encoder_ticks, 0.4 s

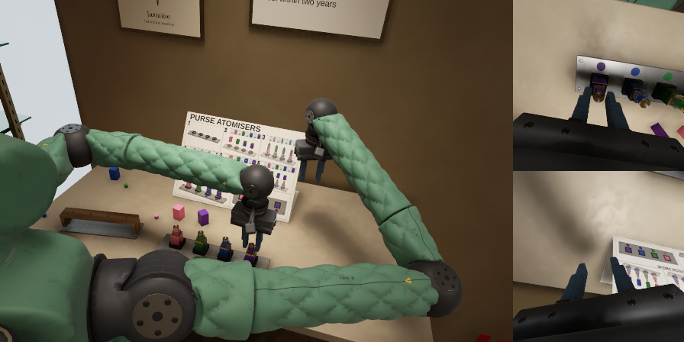R joints -24 82 46 114 92 -112 20, 529 -665 1033, 0 0 -100, 0 100 0, 40. L joints 94 -22 -88 96 -87 90 -91, 361 -463 932, 0 0 -100, 48 87 0, 25. Torso joints 561. Base. Camera -342 -317 1638, 82 -17 -54, -16 -99 6
1772,2986,2569,3350,3094,775,2279,40,3116,1796,1044,3139,1057,3069,1015,25,561,0,0,2048

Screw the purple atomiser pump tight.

1769,2982,2566,3352,3089,779,2278,40,3121,1794,1034,3136,1063,3059,1550,25,567,0,0,2048
